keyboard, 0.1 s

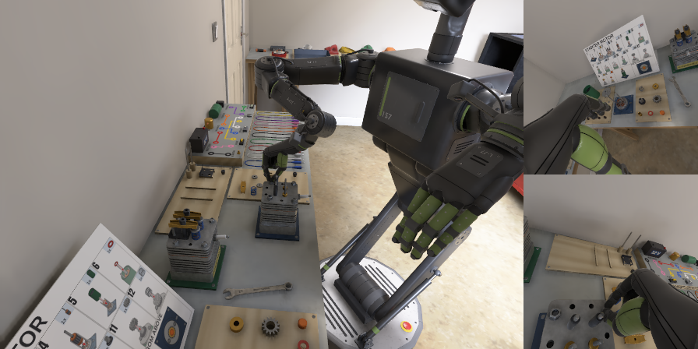R 42 516 742, -12 98 -15, -84 -2 54, 0, tips 16 43 122, 17 55 124, 7 45 65, -10 43 57, -22 41 52. L 260 313 328, 0 100 0, 90 0 43, 96, tips 15 12 123, 21 -106 124, 4 -106 125, -13 -107 122, -28 -104 102. Base. Camera 652, 1 56 83, 100 -2 0

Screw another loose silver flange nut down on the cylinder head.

R> thumb 0 1 -1 index 0 -1 -1
